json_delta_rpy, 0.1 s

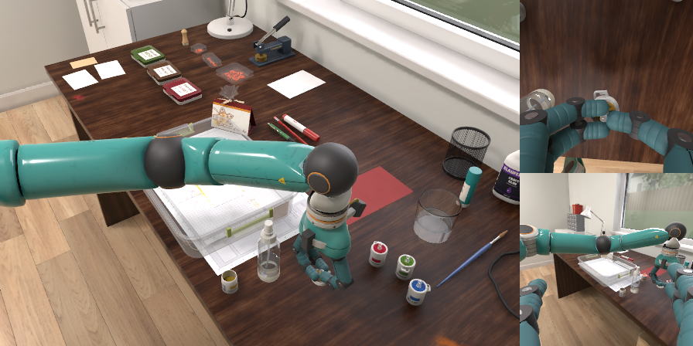R 449 -73 294, -9 99 -7, 99 10 11, 126, tips 0 -75 146, 12 74 147, -12 74 147. L 670 280 85, 1 1 -100, 74 -67 0, 0, tips 0 8 129, 12 -6 131, -12 -4 129. Camera 674 -216 724, -16 75 -64, 98 20 -1

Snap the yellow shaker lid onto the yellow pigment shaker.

{"right": {"position": {"x": 0.0, "y": -0.1, "z": 0.0}}, "left": {"position": {"x": -20.4, "y": -9.7, "z": 2.5}, "rotation": {"roll": 0.2, "pitch": -0.2, "yaw": 3.7}}}
